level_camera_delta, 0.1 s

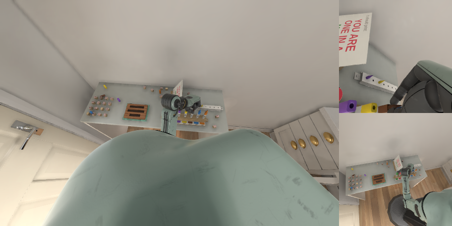R 154 638 361, 38 91 -16, 60 -11 79, 0, tips 18 43 148, 22 69 150, 8 54 76, -14 52 68. Base. Head -33 62. Camera 775, 0 88 47, 100 0 0

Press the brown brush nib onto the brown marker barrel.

R499490500500500500500t500499500i500500499m500500500r500500501 B500500500
